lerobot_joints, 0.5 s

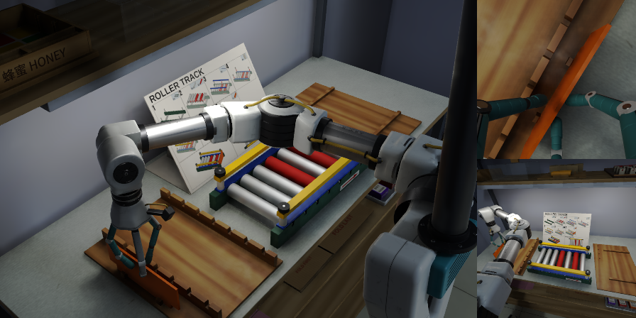R joints 97 -3 -86 60 -91 94 154, 566 181 905, 0 0 -100, 1 100 0, 27, tips 0 -20 200, 17 10 200, -17 10 200. Torso joints 277. Base. Camera -117 654 1815, 51 -61 -61, -77 -64 -1
{"j1.pos": 96.9, "j2.pos": -3.0, "j3.pos": -86.2, "j4.pos": 60.1, "j5.pos": -91.0, "j6.pos": 93.9, "j7.pos": 153.7, "grip.pos": 15, "thumb_x.pos": 0.0, "thumb_y.pos": -20.4, "thumb_z.pos": 199.9, "index_x.pos": 16.7, "index_y.pos": 9.6, "index_z.pos": 199.5, "middle_x.pos": -17.1, "middle_y.pos": 10.0, "middle_z.pos": 199.5, "t1.pos": 277.0, "forward.pos": 0.0, "left.pos": 0.0, "turn_left.pos": 0.0}

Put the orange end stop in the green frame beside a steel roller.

{"j1.pos": 96.9, "j2.pos": -3.0, "j3.pos": -86.2, "j4.pos": 60.1, "j5.pos": -91.0, "j6.pos": 93.9, "j7.pos": 153.7, "grip.pos": 9, "thumb_x.pos": 0.0, "thumb_y.pos": -6.5, "thumb_z.pos": 197.9, "index_x.pos": 15.9, "index_y.pos": 9.0, "index_z.pos": 199.5, "middle_x.pos": -15.0, "middle_y.pos": 9.0, "middle_z.pos": 199.5, "t1.pos": 277.0, "forward.pos": 0.0, "left.pos": 0.2, "turn_left.pos": 0.0}
